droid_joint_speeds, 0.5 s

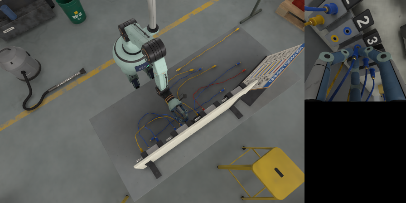R joints 3 54 117 -4 -80 61, 644 -14 955, 99 2 -10, 7 -87 49, 13, tips 0 -13 147, 13 8 147, -13 8 147. Torso joints 313. Base. Camera 844 -285 2083, -35 13 -93, 54 84 -8

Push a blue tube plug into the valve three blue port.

[0.00, -0.01, -0.05, 0.00, 0.06, 0.00, 1.00, 0.000, 0.039, -0.023, -0.047, -0.026, -0.032, 0.048, -0.026, -0.034, 0.000, 0.000, 0.000, 0.000]
